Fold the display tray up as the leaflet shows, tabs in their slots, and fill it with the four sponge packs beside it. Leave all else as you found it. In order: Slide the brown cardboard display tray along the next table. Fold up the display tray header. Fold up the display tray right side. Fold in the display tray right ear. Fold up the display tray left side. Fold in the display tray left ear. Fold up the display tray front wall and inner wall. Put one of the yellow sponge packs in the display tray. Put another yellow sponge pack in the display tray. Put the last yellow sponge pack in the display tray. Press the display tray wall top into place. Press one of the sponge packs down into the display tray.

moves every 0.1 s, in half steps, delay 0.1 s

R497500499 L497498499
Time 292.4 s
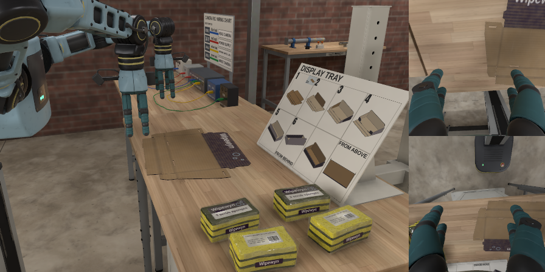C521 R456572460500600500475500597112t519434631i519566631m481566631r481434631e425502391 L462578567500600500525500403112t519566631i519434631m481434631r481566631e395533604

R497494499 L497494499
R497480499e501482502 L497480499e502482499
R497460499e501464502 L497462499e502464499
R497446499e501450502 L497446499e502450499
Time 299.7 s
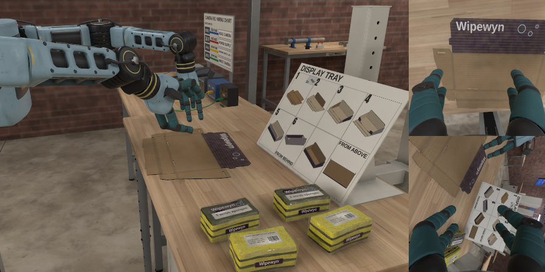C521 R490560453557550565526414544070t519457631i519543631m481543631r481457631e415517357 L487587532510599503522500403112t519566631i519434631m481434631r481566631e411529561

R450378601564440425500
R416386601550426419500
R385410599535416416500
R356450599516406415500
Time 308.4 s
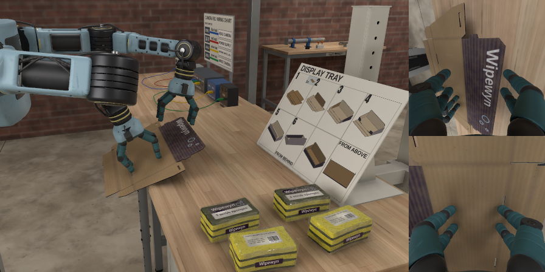C521 R453610490538592512412540473070t519457631i519543631m481543631r481456631e456536415 L475593530479598494593522529089t519553631i519447631m481447631r481553631e414534556

L468510492500500500500
R505510502496500502500 L467500493503500489500
R508510502491500514500 L473502496508500477500
R511510503487500527500r500502500 L483508498509500470500
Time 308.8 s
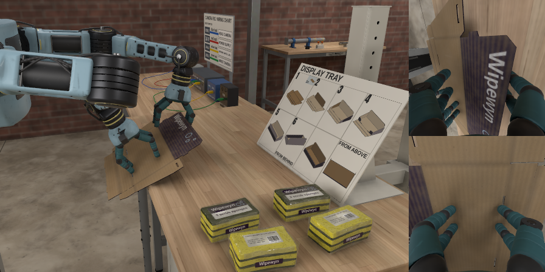C521 R453610489544589515415546474070t519457631i519543631m481542631r481456631e456537415 L471596528479598494593522529089t519553631i519447631m481447631r481553631e412535560

R513510502486500537500 L489516497509500466500
R514512501484502542500r500502500 L489522497509500466500e472490545
R513512502485502544500r500502501 L486524496511500465500r500499501
R511512503487502543500r500502501 L484524495511500465500
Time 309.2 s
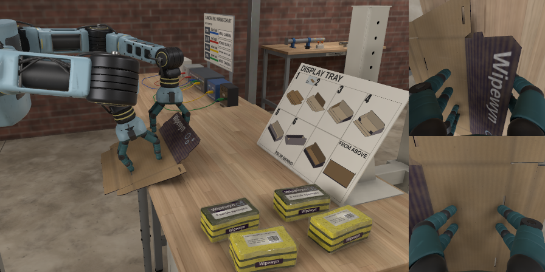C521 R453611490529595509409530471069t519458631i519543631m481543631r481457631e456536414 L469598528496600499596504529090t519554631i519447631m481447631r481554631e406533569

R510512502487502539500 L480520492511500465500t500499500r500498501
R504510500492502527500t499499501 L476512493511500465500
L474504493511500465500t500499500
Rt500499500 L473498492511500465500r500498500
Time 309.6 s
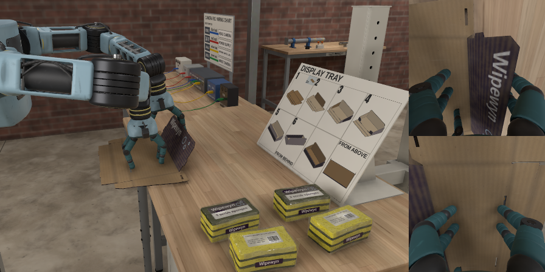C521 R455612490502600501405502470069t518458631i519543631m481545631r481458631e456538416 L467602527520598507593479529090t519553631i519447631m481447631r481554631e402532575

Rm500498500r500499500 L475496491511500465500
L473498492511500465500
L476500493511500465500
L474504493512500467500
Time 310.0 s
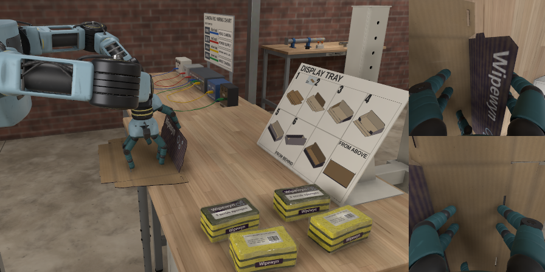C521 R455612490500600501404501470070t518457631i519543631m481544631r481458631e456538416 L463602526541590513586457527090t519553631i519447631m481447631r481553631e398532579

L476504493510500468500
L483504493506500477500
Rm500498501 L489502497
hold
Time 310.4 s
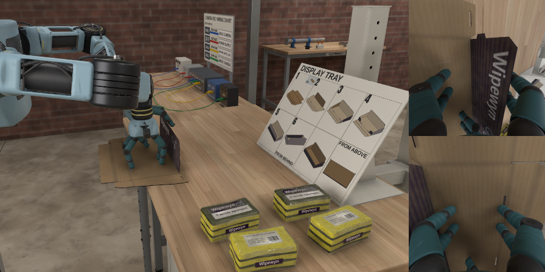C521 R455612490500600501404501470070t518457631i519543631m481544631r481457631e456538416 L459602525557580518577440524090t519553631i519447631m481447631r481553631e397534580

Rr500499500
hold
Lr500499500
Lr500499500
Rm500497500 L499500498t499500500r500499500
Rt501501499 L501500497r500501500
Rr500499499
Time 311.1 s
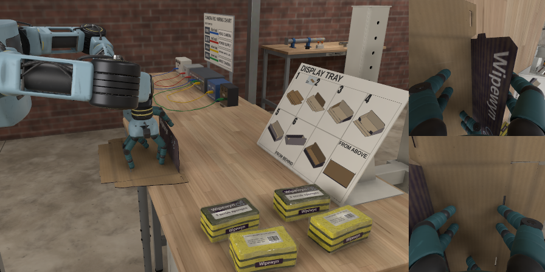C521 R455612490500600501404500470070t518456631i519543631m481544631r481457631e456538416 L459602525558579518576439524090t518553631i519447631m481447631r481552631e397534580

Rt501501500
Rt500500501 Lt501500500
Rr500499500 Lr500499500
hold
Rt499499500r500500501 L497504499
L495514498
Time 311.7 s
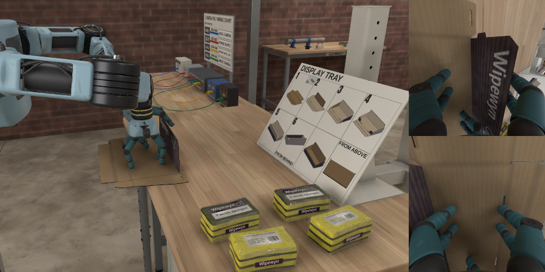C521 R455612490500600500404501471069t519457631i519543631m481543631r481456631e456538416 L459602525558579518576439524090t519553631i519447631m481447631r481553631e397534580

R500498500 L493518499
R500480500r500501500
R497470486508498502500e499482469
R492472459522498507500m500501500 L498510501502498499500
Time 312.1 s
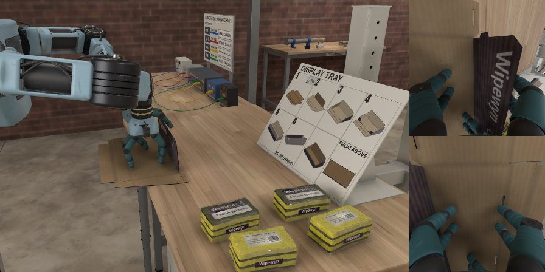C521 R455610490500600501404501471070t518457631i519543631m481542631r481457631e456538416 L458604524558580518576439524088t519554631i519449631m481449631r481554631e397535580

R485480433535500511500 Lt500499501i500497500m500497500r500498501
R480486420541500514500 Li500496500m500496500
R481488417544500515500 L500508500502500499500
R481490417544500515500 Li500494499m500494499r500498500
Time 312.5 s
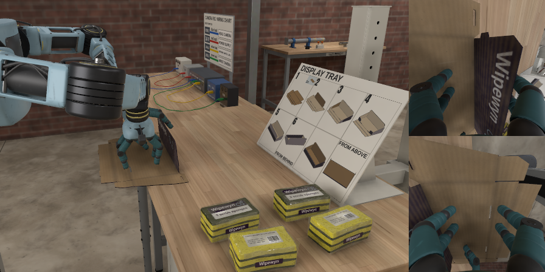C521 R452606480494598521405501470070t518457631i519543631m481542631r481457631e453537397 L458604524558580518576439524087t519554631i519450632m481450631r481553631e397535580

R481492417544500515500
R481492417544500515500 Lt500499500i500493499m500493499
R481492417544498515500 Li500493499m500493499
R481494417544498515500 Lm500492499
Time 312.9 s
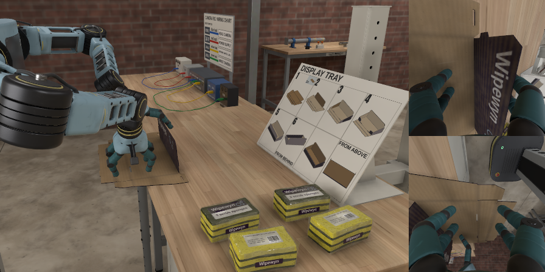C521 R449605468487589543405501470070t518457631i519543631m481543631r481457631e438538372 L458604524557580518576440524087t519553632i519449631m481450631r481552631e397535580

R486502426541500512500 Lt499499499i500492499
R490516438533500512500 Lm500491499
R497538456524500507500 Li500491498r500501500
R501562477 Lt500501500
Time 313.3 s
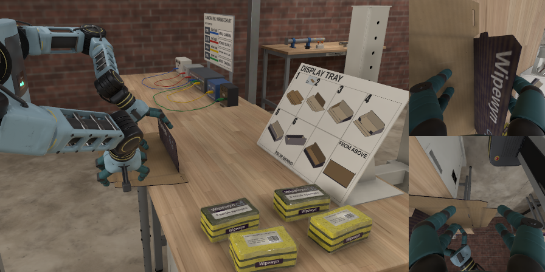C521 R446606454480573565405500470070t518457631i519543631m481543631r481457631e421536358 L458604524557580518576440524087t518552631i519449632m481449631r481552631e397535580

R500564500 Li500491498m500490498
R493542522 Li500491498
R490510532 Li500490498m500490498
R490482528 Lm500490498
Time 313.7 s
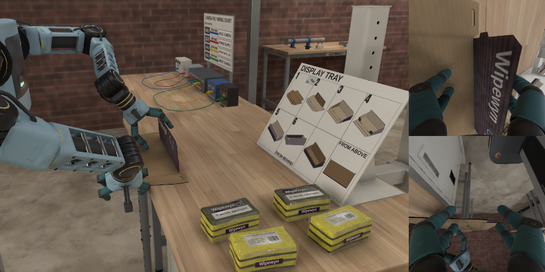C521 R446615454479570568405500470070t518457631i519543631m481543631r481457631e423538359 L458604524557580518576440524089t518553631i519448631m481449631r481553631e397535580

R492466520 Lm500489498
R492460515 Li500490498
R497462520
R503466523t500501500
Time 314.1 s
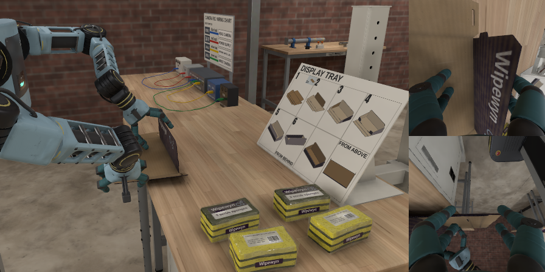C521 R445610457479571567405500470070t518456631i519543631m481543631r481457631e423538360 L458604524557580518576440524089t518553631i519448631m481448631r481553631e397535580

R515470528 Li500490498m500488498
R530472531
R538474534 Li500489498
R536478533t500498500
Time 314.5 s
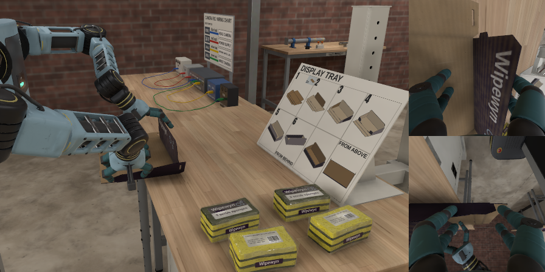C521 R449605462479571567405500470068t519459631i519543631m481543631r481457631e426538361 L459604524557580518576440524089t518553631i519448631m481448631r481553631e397535580

R523484531e529498521 Lm500488497
R510490527t500497500 Lm500488497
R500494521t499497500 Lm500487497
hold
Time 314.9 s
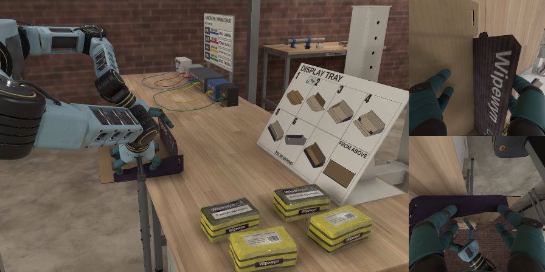C521 R453602466479571567405500470068t519458631i519543631m481543631r481457631e431538365 L459604524557580518576440524090t518553631i519447631m481448631r481553631e397535580

hold
Li500489497
Rt498497500
hold
R485502497t498496500 Lm500486497
R463506481502498499500
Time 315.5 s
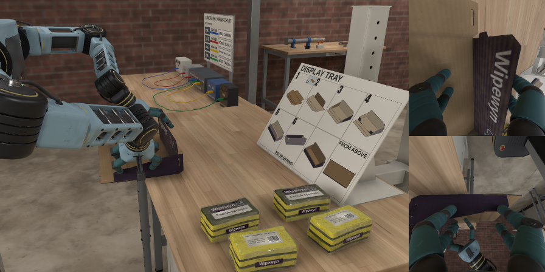C521 R452602467479571567404500471069t519458631i519543631m481543631r481457631e431538365 L459604524557580518576440523090t518553631i519447631m481448631r481553631e397535580

R440510468500498504500
R427512464496498514500
R422510469492500520500t501502500
R423510475491500525500t501503500
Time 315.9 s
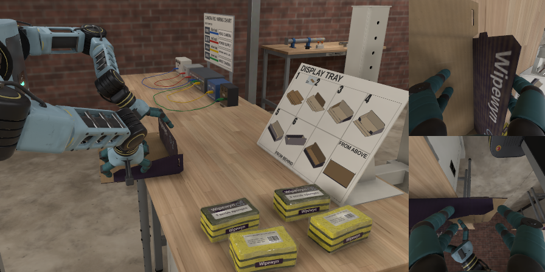C521 R444603462477571567405498470073t517454631i519543631m481543631r481457631e426537361 L459604524558580518576440524090t518553631i519447631m481448631r481553631e397535580

R433506493492498523500 Li500490498
R447504519491498514500
R463502542484496504500 Lm500486496
R478502552472494494500
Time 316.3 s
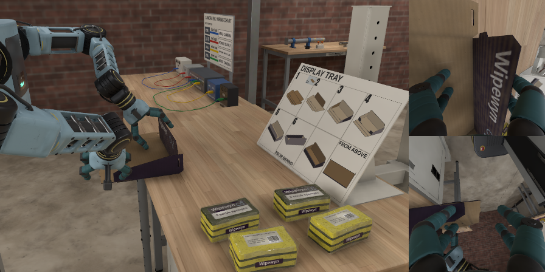C521 R432605460469571563406484471070t518457631i519543631m481543631r481457631e424537360 L459604524558580518576440524090t518553631i519447631m481448631r481553631e397535580

R493502556461492487500
R504502554456492480500e595500590 Lm500485496
R513504550456494476500e592492601
R522506545456494473500
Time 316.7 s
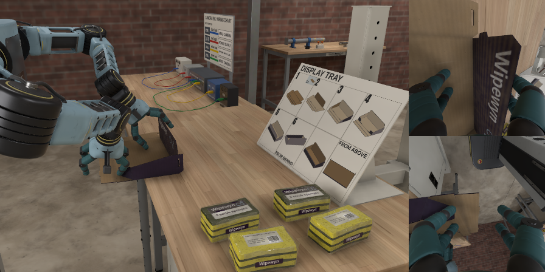C521 R430606469470583546406483470070t518457631i519543631m481543631r481457631e437539371 L459604524557580519576440524090t518553631i519447631m481447631r481553631e397535580

R529508537457494471500
R533508528460496471500
R534508518461496473500
R533510507463498472500 Li500491498
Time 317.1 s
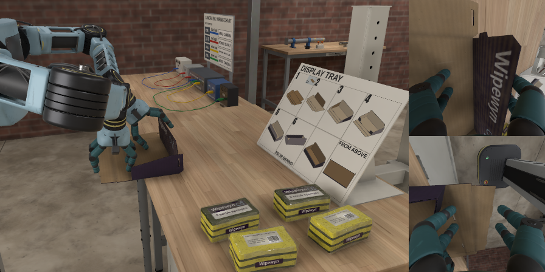C521 R435608475483596522405491470069t518457631i519543631m481543631r481457631e450537389 L459604524557580518576440524090t518553631i519447631m481447631r481553631e397535580

R531508499467498477500
R528506492478498480500
R522504491486500487500
R517502489494500492500
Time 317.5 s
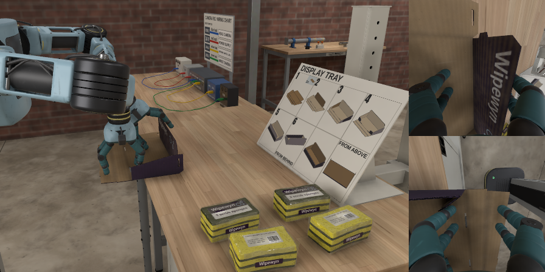C521 R441609475497600503405498470070t518457631i519543631m481543631r481457631e454535401 L459604524557580518576440524090t518553631i519447631m481447631r481553631e397535580

R510500490
R505500493
Lm500485497
hold
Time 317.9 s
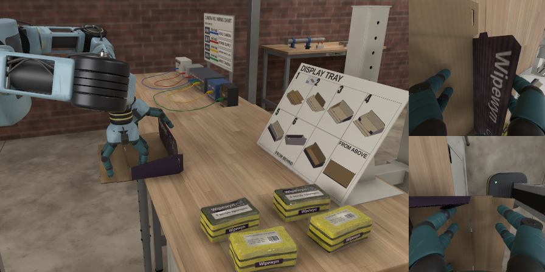C521 R444610473501600500405500470070t518457631i519543631m481543631r481457631e454535401 L459604524557580518576440524090t518553631i519447631m481447631r481553631e397535580

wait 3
R500500500 Li500491499m500485496
hold
Li500492499
Lm500485496
hold
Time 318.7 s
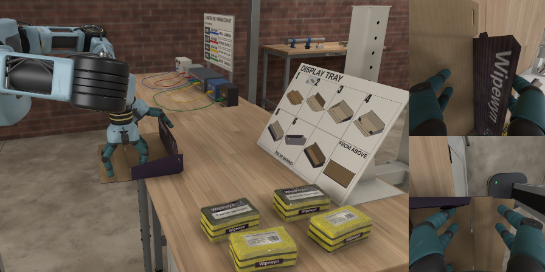C521 R444610473501600500405500470070t518457631i519543631m481543631r481457631e454535401 L458604524557580518576440524090t518553631i519447631m481447631r481553631e397535580

hold
R498468513500498500500t500488500i500512500m500512500r500488500 Li500492498
R495440525500492500500t500487500i500513500m500513500r500487500
R502436533499470498500e507464530 Le501510497
R510452536497446495500t500496500
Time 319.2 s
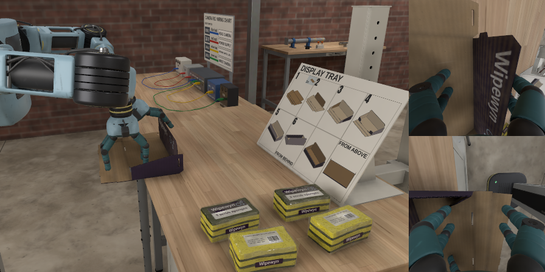C521 R444604476501600500406501467090t518446631i519552631m481552631r481448631e455533402 L459604524557580518576440524090t518553631i519447631m481447631r481553631e397534580

R519470535496430493500 Li500492498
R522480533496424493500
R524486533496422493500
R524488533496420493500
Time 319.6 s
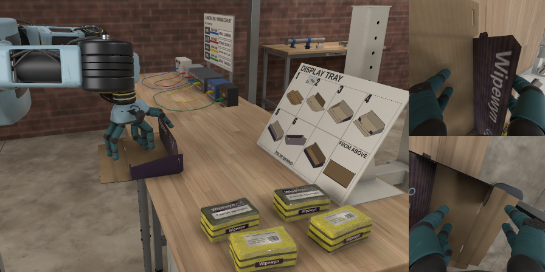C521 R447598482505600499427502432095t518444631i519555631m481555631r481445631e456528408 L459604524557580518576440524090t518553631i519447631m481447631r481553631e397535580

R528492531498420492500 Lm500485495
R528496528499420494500
R532502526498422492500
R535506524496422493500 Lm500485496
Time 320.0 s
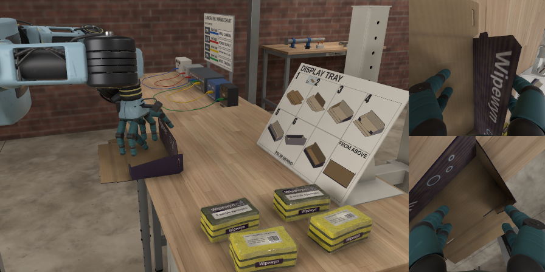C521 R452597487509600500467503406095t518444631i519556631m481555631r481444631e456527412 L459604524557580518576440524090t518553631i519447631m481446631r481553631e397535580

R538510525496420493500 Lt501500500
R537516523498420492500
R533532519499434494500 Lm500486497
R526548515500452496500
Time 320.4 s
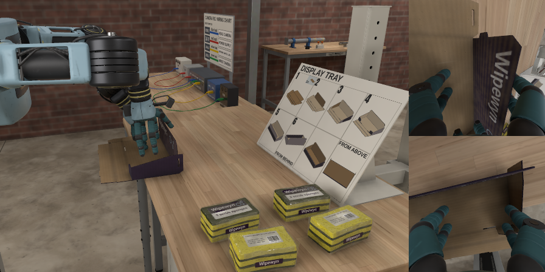C521 R459599492512599503515501401095t518444631i519556631m481555631r481444631e457528415 L459604524557580518576440524090t519553631i519447631m481446630r481553631e397535580

R519558510500474496500
R512560505501488497500
R508550502
R505540502e499516507 L496508500
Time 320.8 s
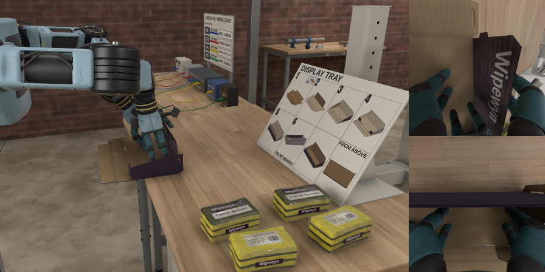C521 R463609494513599504531500405095t518444631i519556631m481555631r481444631e457532418 L459604524557580518576440524090t519553631i519447631m481446631r481553631e397535580

R503524501e500506504 L490488498
L485464497m500487497e497480504
Re500504500 L479432495i500497499e493462508
L474414493500500500500t499500500i500505501m500505501r500499500
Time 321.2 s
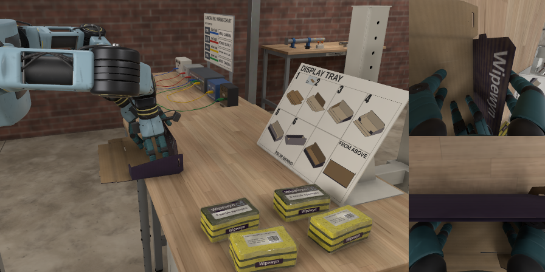C521 R463611494513599505531500405095t518444631i519556631m481556631r481445631e457533419 L457602524558580518576440524097t519553631i519441630m481437629r481554631e396534580

L464438501488502507500i500507501m500511503
Rm500498501 L454472511475506513500i500506501m500511503
L448500521466508518500m500508502
L445512525462508518500
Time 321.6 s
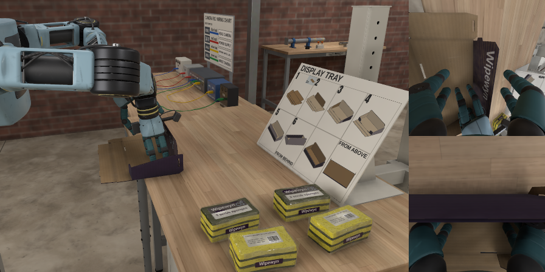C521 R463611494512599504531500405095t518444631i519556631m481556631r481444631e457533419 L450591525555583510579445527091t518553631i519446631m481444631r481553631e391528585

L445514525462508518500m500502500
L445514525460508519500
L446514526461508521500
L446514526461508521500
